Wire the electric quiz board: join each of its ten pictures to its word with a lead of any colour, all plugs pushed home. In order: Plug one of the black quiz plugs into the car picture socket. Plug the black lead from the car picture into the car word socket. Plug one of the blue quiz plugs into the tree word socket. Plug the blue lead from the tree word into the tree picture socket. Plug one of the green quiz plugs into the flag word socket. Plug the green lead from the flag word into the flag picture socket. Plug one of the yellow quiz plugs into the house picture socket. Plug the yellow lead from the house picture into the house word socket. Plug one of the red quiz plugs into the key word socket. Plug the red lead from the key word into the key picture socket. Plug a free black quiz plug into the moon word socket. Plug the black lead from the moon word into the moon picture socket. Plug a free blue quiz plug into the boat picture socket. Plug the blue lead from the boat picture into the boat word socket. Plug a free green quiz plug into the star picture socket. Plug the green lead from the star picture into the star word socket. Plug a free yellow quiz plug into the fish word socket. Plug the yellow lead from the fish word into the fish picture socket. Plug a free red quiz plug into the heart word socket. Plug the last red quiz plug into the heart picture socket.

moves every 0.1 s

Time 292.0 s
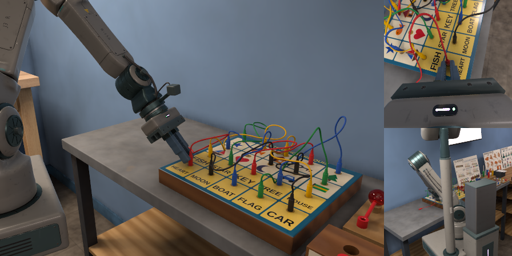C519 R500585437559575472458500409010e404479464

hold
hold
R499499500500500500510
R499499500500500500506
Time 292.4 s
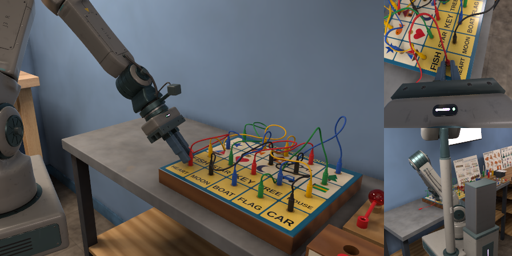C519 R500585437559576472458500409018e405478463

hold
R500500500
R499498501
R495494503
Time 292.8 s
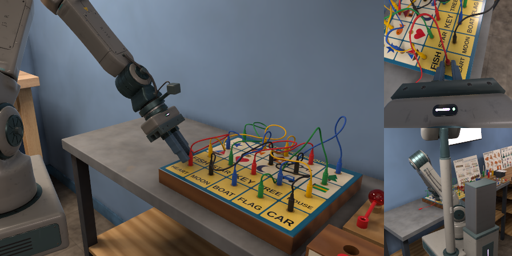C519 R500584437559576472458500409016e404477463

R490487505501500501500
R486481506501500502500
R486475507503500506500e489472447
R489470506505500511500e503467422
